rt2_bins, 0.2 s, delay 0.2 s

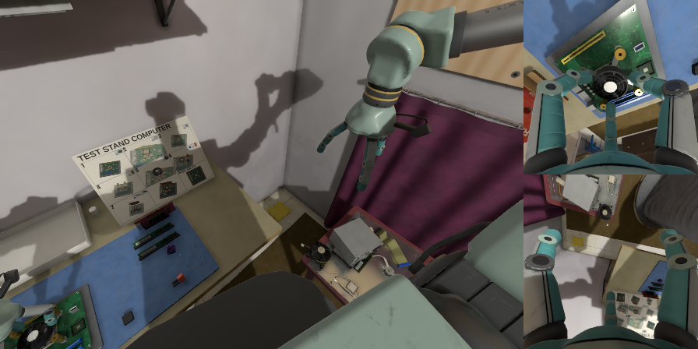R 340 -395 1145, 0 0 -100, 0 100 0, 142, tips 0 -82 147, 71 41 147, -71 41 147. L 392 414 879, 0 0 -100, 26 -97 0, 61, tips 0 39 146, 34 -20 146, -33 -19 146. Base. Camera 98 -35 1475, 63 -30 -71, -43 -90 0

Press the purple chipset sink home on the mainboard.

0 128 128 128 128 128 128 0 128 128 128 128 128 128 128 128 128 128 128 128 128 128 128 144 128 128 128 128 128 128 128 128 128 128 128 128
